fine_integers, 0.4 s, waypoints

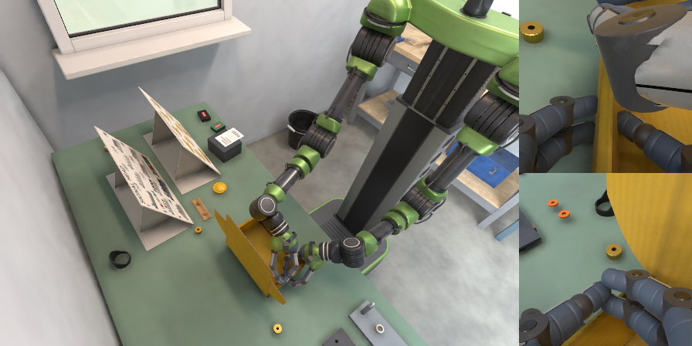R 696 145 904, 47 68 -57, 83 -56 0, 0, tips 0 -4 144, 12 6 145, -12 3 145. L 659 136 843, 79 -4 -61, 4 -99 12, 11, tips 0 15 143, 12 -12 144, -12 -13 144. Base. Camera 1017 339 1829, -42 -49 -76, -81 58 8
69630,14531,90422,-21680,-11437,-11408,0,0,-422,14430,1151,574,14527,-1152,269,14532,65890,13587,84267,27406,1372,13339,1077,0,1524,14308,1151,-1249,14409,-1152,-1278,14411,0,0,0

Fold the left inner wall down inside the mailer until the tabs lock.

69579,13893,88515,-21721,-11446,-11329,48,0,-282,14367,1151,542,14506,-1151,267,14543,65947,13562,84509,27357,1387,13374,24,0,-605,13184,1151,238,13760,-1151,571,13568,1,-4,-2
